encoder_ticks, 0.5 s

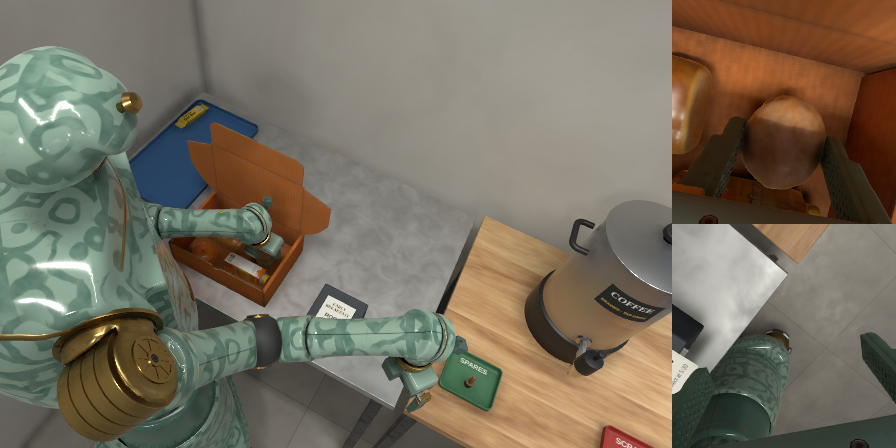R joints 37 -16 29 97 73 164 72, 458 -302 223, 0 0 -100, 0 -100 0, 110. L joints 1 3 -26 101 22 -110 99, 360 159 53, 24 19 -95, 61 -79 -1, 57. Torso joints 454. Base. Camera 132 -477 1144, 32 48 -81, 90 -42 11
2466,1862,2375,3150,2880,3914,2865,110,2055,2088,1750,3198,2293,800,3172,57,454,0,0,2048

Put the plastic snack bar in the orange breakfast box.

2466,1862,2376,3150,2880,3914,2864,110,2053,2086,1754,3203,2294,796,3170,76,454,0,0,2048
